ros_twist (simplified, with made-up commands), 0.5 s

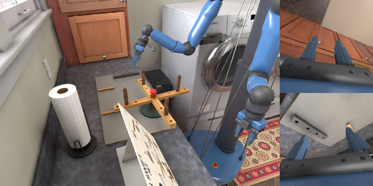R 584 -318 175, 38 -8 -92, 49 86 13, 94. L 301 421 70, 4 3 -100, -22 98 3, 45. Base. Camera 860 797 683, -21 -80 -56, -96 28 -4

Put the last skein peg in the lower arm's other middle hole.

finished: true
